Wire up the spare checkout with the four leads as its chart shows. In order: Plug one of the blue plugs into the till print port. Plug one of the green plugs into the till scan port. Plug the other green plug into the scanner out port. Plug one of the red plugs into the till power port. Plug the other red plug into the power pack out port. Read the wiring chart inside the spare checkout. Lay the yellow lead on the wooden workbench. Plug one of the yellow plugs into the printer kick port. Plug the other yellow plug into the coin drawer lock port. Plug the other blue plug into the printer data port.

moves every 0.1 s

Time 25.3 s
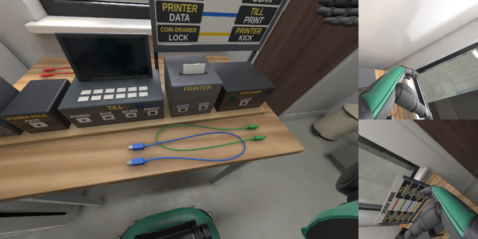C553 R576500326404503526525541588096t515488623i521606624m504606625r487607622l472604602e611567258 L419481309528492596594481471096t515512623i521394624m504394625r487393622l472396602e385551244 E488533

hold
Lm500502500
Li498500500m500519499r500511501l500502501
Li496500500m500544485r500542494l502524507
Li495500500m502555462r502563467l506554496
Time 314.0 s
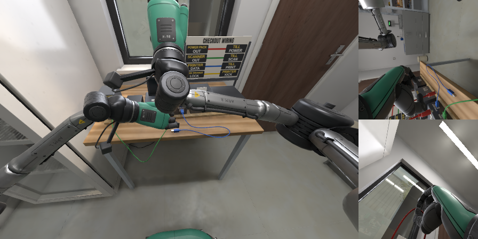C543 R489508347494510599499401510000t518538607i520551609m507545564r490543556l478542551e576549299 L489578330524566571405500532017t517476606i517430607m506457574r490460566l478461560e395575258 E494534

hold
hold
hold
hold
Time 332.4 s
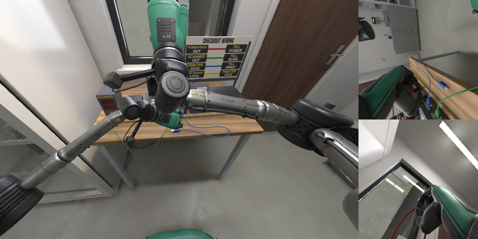C543 R489508347494510599499401510000t518538607i520551609m507545564r490543556l478542551e576549299 L495593346516565575407485532001t518466607i518444609m506457567r490459560l479460554e406578267 E494534

R514505501 L495498487502503504500
R522509502499499500500 L492498479503505506500
R528513503499498500500e532505485 L488498474504509509500
R528516502499498500500e533503484 L485498473505511512500t500496498i501505497
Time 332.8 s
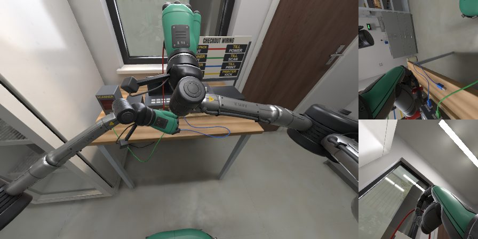C543 R497512348492511599499401511000t518538607i520551609m507545564r490543556l478542551e584551295 L491593339516563576411477538001t518466606i518444609m507457567r490459560l479460554e401577264 E494534

R521519500498499500500e526504486 L483498479506512514500i501506497m500499499r500499499
R513521498497499500500e517506489 L483499485507513514500t500495498m500499498r500499498l500499499
R507521497497499500500 L483499492507513514500i501507496m500499498l500499498
R504521497497499500500 L483501494506513515500i501506497m500499498r499499498
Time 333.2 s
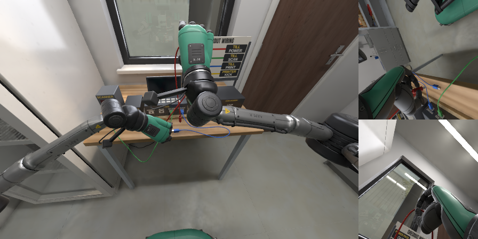C543 R503520347490514599499401514000t518538607i520551609m507545564r490543556l478542551e592553290 L485592333518558579425457549001t518466607i518444609m507455565r490458558l478459553e395572261 E494534

R502521497496499500500 L483500496506513515500t500496498m500500499
R502520496496499500500 L484500496506513514500i501505497
R502521496496498499500 L484500497506513514500t500497498m500501501r500500501l500501501
R501522496496498499500e508504493 L485501498507513514500m500501502
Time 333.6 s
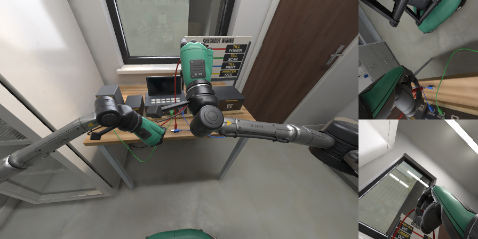C543 R504528346489519597498402519000t518538607i520551609m507545564r490543556l478542551e595557288 L478592331522555581445439557001t518466607i518444609m507456564r490458557l478459552e392568261 E494534

R501524497496497499500e508503493 L486501500507513515500r500501502l501501502
R500525497496496499500e508504493 L487502502507513515500
R499527498495495499500e509505492 L489503504506512515500
R499528498495494499500 L490503506506512514500
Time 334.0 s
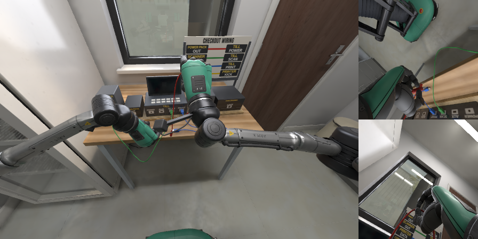C543 R503539345484525595495403525000t518538607i520551609m507545564r490543556l478542551e598558285 L473593332525552582469424558001t518466607i518444609m507456566r490459559l479460554e390565261 E494534

R498527498495494499500 L490503506506513514500
R499529498494494498500 L490503507507513514500
R498527498494494498500 L490503507507513515500
R499528499495494499500 L490503507507512514500
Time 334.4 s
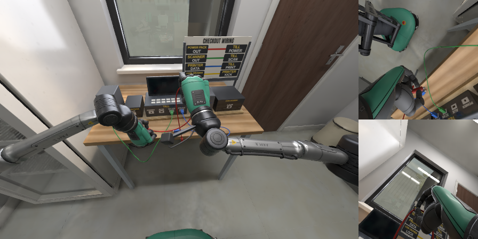C543 R503550344477533592491405531000t518538607i520551609m507545564r490543556l478542551e601560281 L469594335531550581495416553001t518466607i518444609m507456566r490459559l479460554e390563263 E494534

R498528499495494499500e507501493 L491503506507512514500
R499529499494494499500e507500493 L490504507507513514500
R499528498494494498500e507500493 L491504508507513515500
R499531498494493498500e508501491 L492505511507513515500
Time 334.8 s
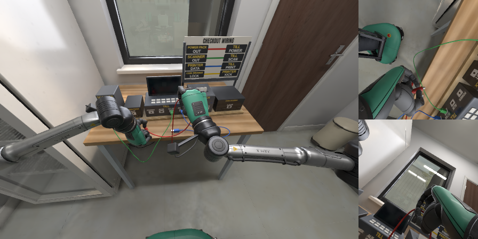C543 R502562343470539587487408537000t518538607i520551608m507545564r490543556l478542551e604561278 L466596338535548580521412543001t518466607i518444609m507456566r490459559l479460554e389561263 E494534

R500534500494491497500e509499490 L495505516507512514500
R501537501493489497500e511498489 L496507522506512514500
R503540502493487496500t501506497i501494496e512497488 L497510527506513514500
R503544502492485495500i501495497e511497489 L499511531507513514500m500500501
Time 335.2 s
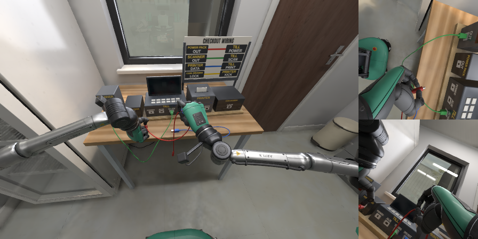C543 R501577343460548578477412542000t518538607i520551608m507545564r490543556l478542551e608561274 L464599346540548578544415530001t518466607i518444609m507456566r490459559l479460554e392560266 E494534

R504545503492484494500i501494496e509497490 L499511533507513514500t500496498
R503545502492484494500t500507496m500500499e505499493 L500513534507512514500i501506497m500499499r500499499l500499499
R503542503492485495500t500508495i500493495e502501496 L500512534507512513500t500495497i501506496m500499498r500499498
R503540503492486495500t500509495i500492495e499503499 L500513532506511512500t501494497i502507496m500499498l500499498
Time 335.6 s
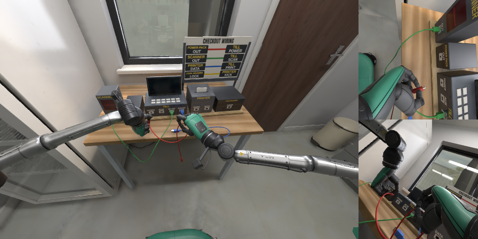C543 R502595344449559563461419545000t518538607i520551608m507545563r490543556l478542551e610560271 L464604359545549575564424512001t518466607i518444609m507456565r490458559l478459553e397560272 E494534

R502534503493488496500t501510494i501491494e498504500 L499512529504508509500t501493497m500500498r500499498
R501526503495491496500t502511494i502490494e497504501 L498511525503505506500i502508496m500500498r500499498
R501517503497494497500i500490493l500500499e497503502 L498510519502502503500l500500499
R501511502498496498500t501508495i501493495 L498509513501501501500
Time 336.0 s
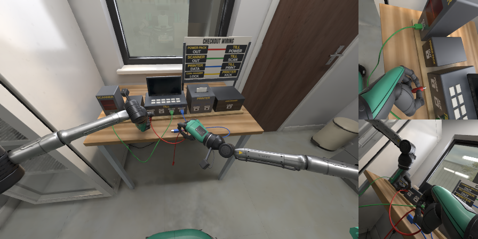C543 R502607344445566551451425545000t517538607i519551608m507545563r490543556l478542551e609562271 L464609370546550573571430503001t518466607i520445609m507455563r490457557l478459551e402561276 E494534

R500505501499497499500t501506497i501495497 L499505508
L500502504t500495497i499505496
Rl501500501 Lt501497498i499504497m500500501l501500501
Rm500500501 Lm500500502r500501502
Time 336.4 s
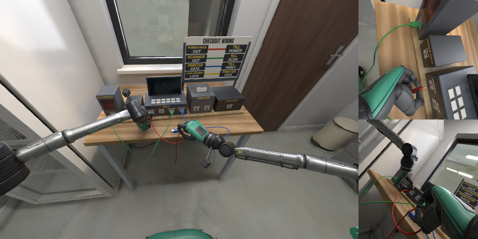C543 R502609345444567549449426544000t517538607i519551609m507545563r490543556l478542551e609562271 L464610372546550573571430503001t518466607i518444609m507455563r490457556l478459551e404561276 E494534

Lm500500503l501501502
R500500500 Lr500501502
hold
hold
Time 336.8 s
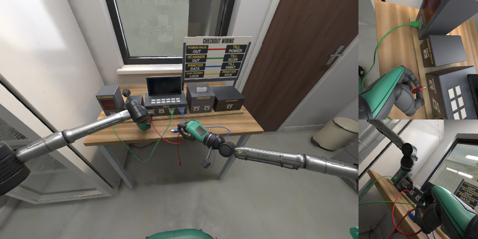C543 R502609345444567549449426544000t517538607i519551609m507545564r490543556l478542551e609562272 L464610372546550573571430503001t518466607i518444609m507455566r490458559l479460553e404561276 E494534

hold
hold
hold
hold
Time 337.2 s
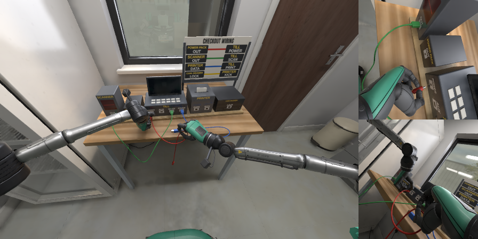C543 R502609345444567549449426544000t517538607i519551609m507545564r490543556l478542551e609562272 L464610372546550573571430503001t518466607i518444609m507455566r490458559l479460553e404561276 E494534

hold
hold
hold
hold
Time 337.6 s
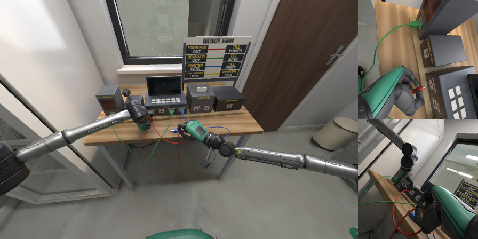C543 R502609345444567549449426544000t517538607i519551609m507545564r490543556l478542551e609562272 L464610372546550573571430503001t518466607i518444609m507455566r490458559l479460553e404561276 E494534

hold
hold
hold
hold
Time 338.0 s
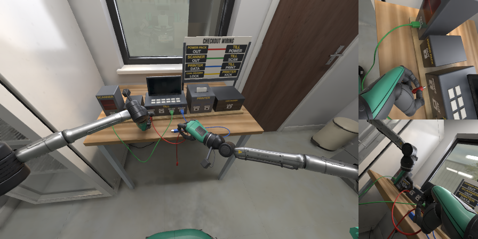C543 R502609345444567549449426544000t517538607i519551609m507545564r490543556l478542551e609562272 L464610372546550573571430503001t518466607i518444609m507455566r490458559l479460553e404561276 E494534

hold
hold
hold
hold
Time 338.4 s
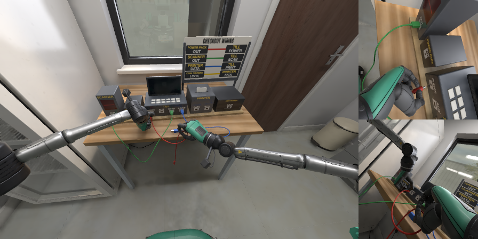C543 R502609345444567549449426544000t517538607i519551609m507545564r490543556l478542551e609562272 L464610372546550573571430503001t518466607i518444609m507455566r490458559l479460553e404561276 E494534

hold
hold
hold
L499501504498503500500
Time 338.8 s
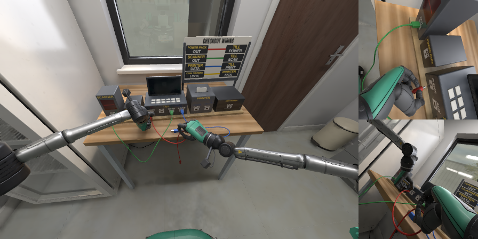C543 R502609345444567549449426544000t517538607i519551609m507545564r490543556l478542551e609562272 L464610372546550573571430503001t518466607i518444609m507455566r490458559l479460553e404561276 E494534

L497502508496506500500t500496498i501505497
L496501510495508500500
L497501509496508500500t500495498m500500499r500500499
L498500506l500499499
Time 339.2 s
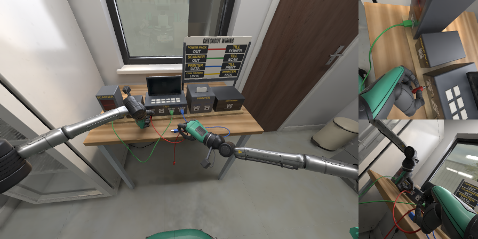C543 R502609345444567549449426544000t517538607i519551609m507545564r490543556l478542551e609562271 L463611375553554566571430500001t518466607i518444609m507455566r490458559l479460553e405560277 E494534

L499500502499502500500
hold
hold
hold
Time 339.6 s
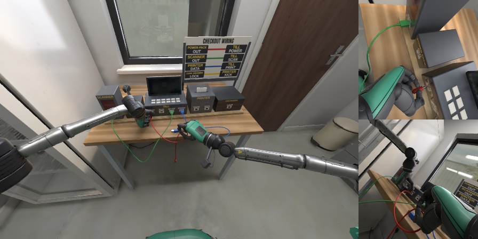C543 R502609345444567549449426544000t517538607i519551609m507545564r490543556l478542551e609562272 L463611376554554564571430499001t518466607i518444609m507455565r490458558l478459552e405560278 E494534

hold
hold
hold
hold
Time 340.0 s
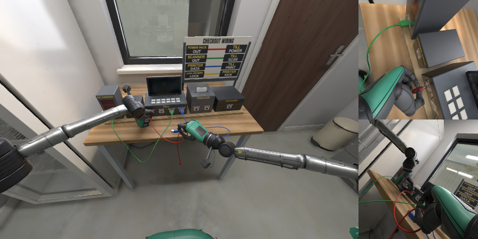C543 R502609345444567549449426544000t517538607i519551609m507545564r490543556l478542551e609562272 L463611375554554564571430499001t518466607i518444609m507455565r490458558l478459552e405560278 E494534

hold
hold
hold
hold
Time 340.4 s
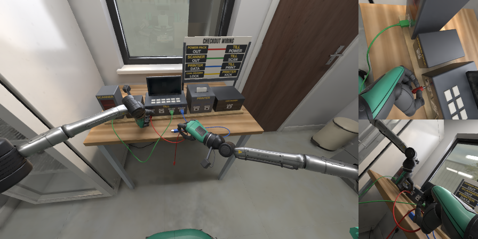C543 R502609345444567549449426544000t517538607i519551609m507545564r490543556l478542551e609562272 L463612375554554564571430499001t518466607i518444609m507455565r490458558l478459552e405560278 E494534

hold
hold
hold
hold
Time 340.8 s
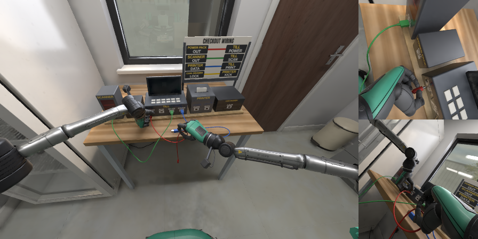C543 R502609345444567549449426544000t517538607i519551609m507545564r490543556l478542551e609562272 L463612375554554564571430499001t518466607i518444609m507455565r490458558l478459552e405560278 E494534

hold
hold
hold
hold
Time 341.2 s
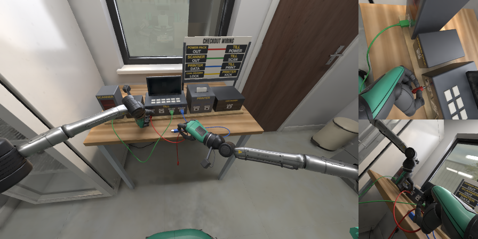C543 R502609345444567549449426544000t517538607i519551609m507545564r490543556l478542551e609562272 L463612375554554564571430499001t518466607i518444609m507455565r490458558l478459552e405560278 E494534

hold
hold
hold
hold
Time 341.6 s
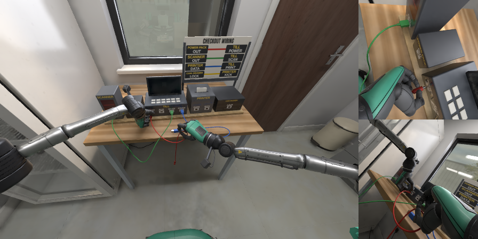C543 R502609345444567549449426544000t517538607i519551609m507545564r490543556l478542551e609562272 L463612375554554564571430499001t518466607i518444609m507455565r490458558l478459552e405560278 E494534

hold
hold
hold
hold
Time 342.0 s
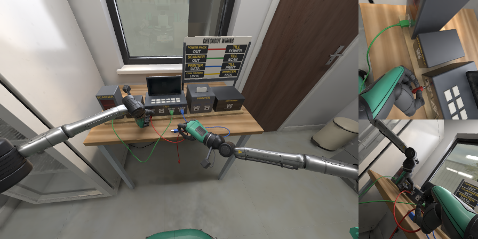C543 R502609345444567549449426544000t517538607i519551609m507545564r490543556l478542551e609562272 L463612375554554564571430499001t518466607i518444609m507455565r490458558l478459552e405560278 E494534

hold
hold
hold
hold
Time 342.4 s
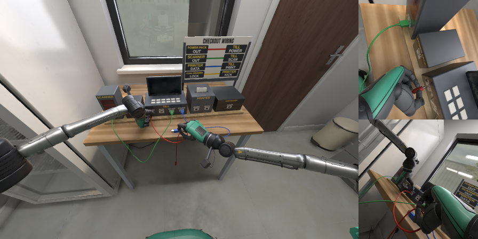C543 R502609345444567549449426544000t517538607i519551609m507545564r490543556l478542551e609562272 L463612375554554564571430499001t518466607i518444609m507455565r490458558l478459552e405560278 E494534

hold
hold
hold
hold
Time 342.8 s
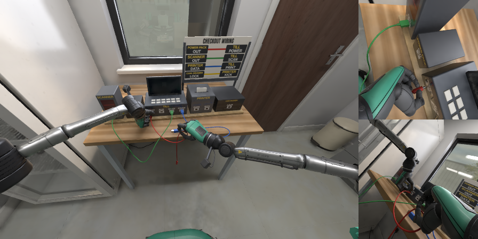C543 R502609345444567549449426544000t517538607i519551609m507545564r490543556l478542551e609562272 L463612375554554564571430499001t518466607i518444609m507455565r490458558l478459552e405560278 E494534

hold
hold
hold
hold
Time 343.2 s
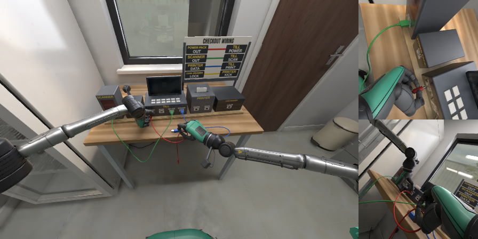C543 R502609345444567549449426544000t517538607i519551609m507545564r490543556l478542551e609562272 L463612375554554564571430499001t518466607i518444609m507455565r490458558l478459552e405560278 E494534

hold
hold
hold
hold
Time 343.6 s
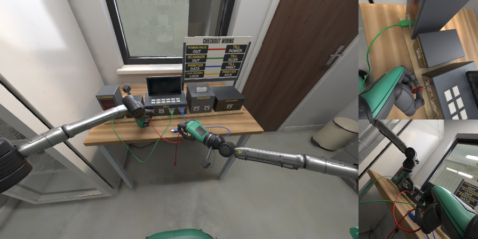C543 R502609345444567549449426544000t517538607i519551609m507545564r490543556l478542551e609562272 L463612375554554564571430499001t518466607i518444609m507455565r490458558l478459552e405560278 E494534

hold
hold
hold
hold
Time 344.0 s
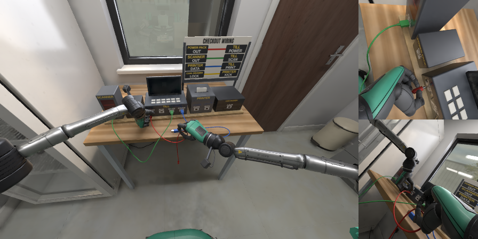C543 R502609345444567549449426544000t517538607i519551609m507545564r490543556l478542551e609562272 L463612375554554564571430499001t518466607i518444609m507455565r490458558l478459552e405560278 E494534

hold
hold
hold
hold
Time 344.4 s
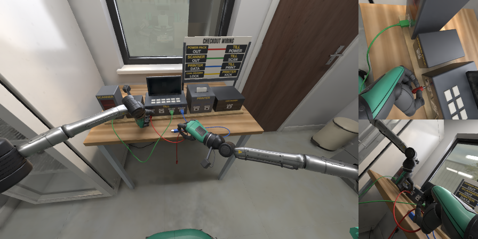C543 R502609345444567549449426544000t517538607i519551609m507545564r490543556l478542551e609562272 L463612375554554564571430499001t518466607i518444609m507455565r490458558l478459552e405560278 E494534

hold
hold
L500500502
L500499504499501500500
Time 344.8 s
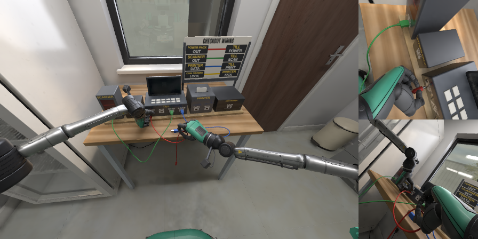C543 R502609345444567549449426544000t517538607i519551609m507545564r490543556l478542551e609562272 L463612376554554564571430499001t518466607i518444609m507455565r490458558l478459552e405560278 E494534

L500499504
hold
L500500501
L500500502
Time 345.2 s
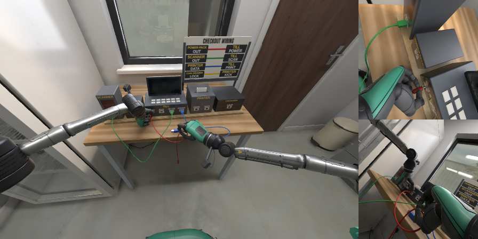C543 R502609345444567549449426544000t517538607i519551609m507545564r490543556l478542551e609562272 L463612377555555563571430499001t518466607i518444609m507455565r490458558l478459552e406560278 E494534

L500500504
L499499504t500495497i501505498r500499499
L499499503t500494497m500500499
Lt500493496i501506497
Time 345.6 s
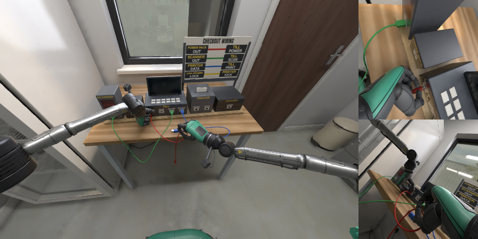C543 R502609345444567549449426544000t517538607i519551609m507545564r490543556l478542551e609562272 L462612378555555563571430499001t517466607i519444609m507455565r490457557l478459552e406560279 E494534

Lt501493496i501507496m500500498r500500499l500500499
L500499501t502492495i502508495
Lt502491495i502509495
Li502510494
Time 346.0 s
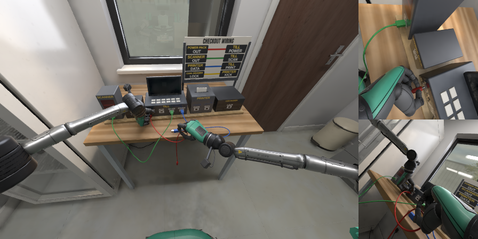C543 R502609345444567549449426544000t517538607i519551609m507545564r490543556l478542551e609562272 L462612378555555563571430499001t517466606i519444609m507455563r490457556l478459551e407560279 E494534

hold
hold
hold
hold
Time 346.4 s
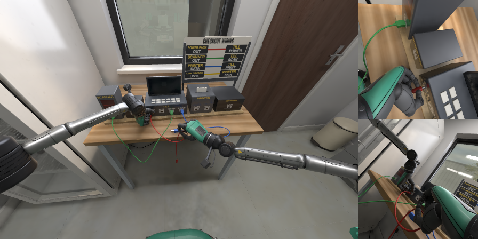C543 R502609345444567549449426544000t517538607i519551609m507545564r490543556l478542551e609562272 L462612378555555563571430499001t517466606i518444609m507455563r490457556l478459551e407560279 E494534

hold
hold
hold
hold
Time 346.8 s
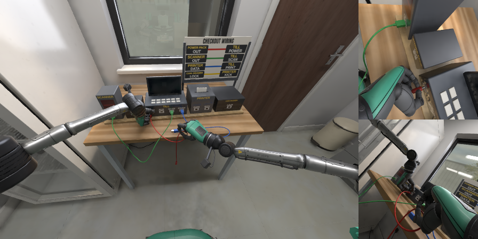C543 R502609345444567549449426544000t517538607i519551609m507545564r490543556l478542551e609562272 L462612378555555563571430499001t517466606i518444609m507455563r490457556l478459551e407560279 E494534

hold
hold
hold
hold
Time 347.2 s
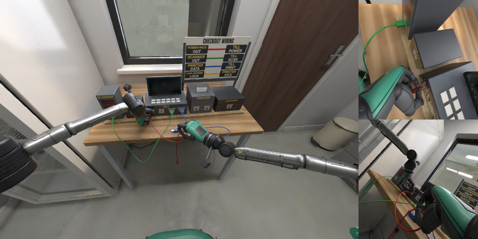C543 R502609345444567549449426544000t517538607i519551609m507545564r490543556l478542551e609562272 L462612378555555563571430499001t517466606i518444609m507455563r490457556l478459551e407560279 E494534

hold
hold
hold
hold
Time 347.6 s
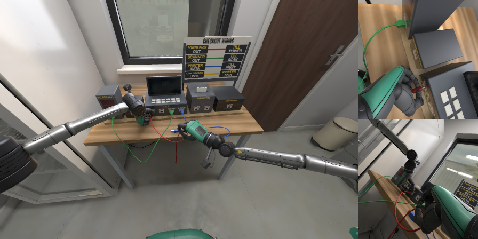C543 R502609345444567549449426544000t517538607i519551609m507545564r490543556l478542551e609562272 L462612378555555563571430499001t517466606i518444609m507455563r490457556l478459551e407560279 E494534

hold
hold
hold
hold
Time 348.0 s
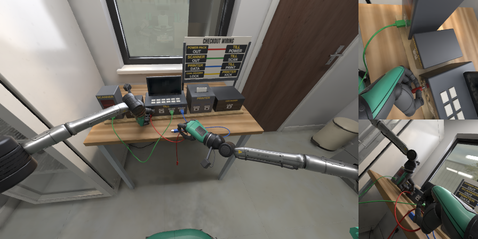C543 R502609345444567549449426544000t517538607i519551609m507545564r490543556l478542551e609562272 L462612378555555563571430499001t517466606i518444609m507455563r490457556l478459551e407560279 E494534

hold
hold
hold
hold
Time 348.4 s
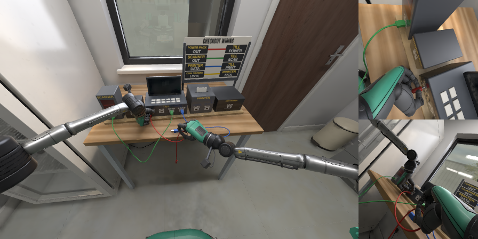C543 R502609345444567549449426544000t517538607i519551609m507545564r490543556l478542551e609562272 L462612378555555563571430499001t517466606i518444609m507455563r490457556l478459551e407560279 E494534

hold
L500499502
L500499503t503488494i503513491
Li503514491
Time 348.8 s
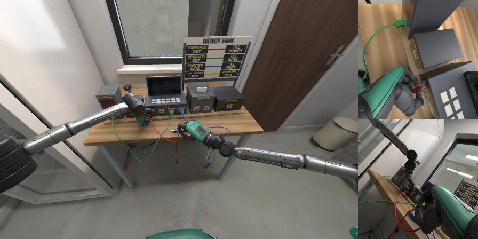C543 R502609345444567549449426544000t517538607i519551609m507545564r490543556l478542551e609562272 L462612378555555563571430499001t517466606i518444609m507455563r490457556l478459551e407560279 E494534

hold
L500498502t502487493
hold
hold
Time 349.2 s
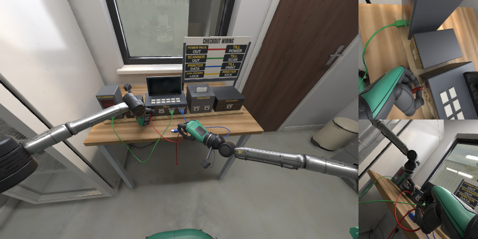C543 R502609345444567549449426544000t517538607i519551609m507545564r490543556l478542551e609562272 L462612378555555563571430499001t517466606i518444609m507455563r490457556l478459551e407560279 E494534

hold
hold
hold
hold
